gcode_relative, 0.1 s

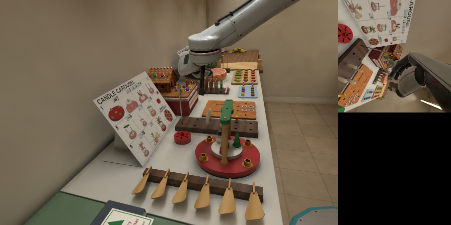R 630 -314 272, -58 -67 -47, 76 -65 -2, 16, tips 22 48 175, 33 85 177, 9 85 176, -14 57 92, -30 56 83. Base. Camera 767 499 485, 3 -91 -41, -100 1 -10

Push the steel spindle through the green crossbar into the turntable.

G91 G1 X7.8 Y-4.3 Z-1.5 A-2.1 B1.9 C0.7 S13.7
M100 (thumb) 0.7 4.8 -1.4
M100 (index) -0.5 -2.7 -0.2
M100 (middle) 0.0 -1.7 -0.6
M100 (ring) 0.0 0.5 -2.3
M100 (little) -0.4 0.5 -1.8
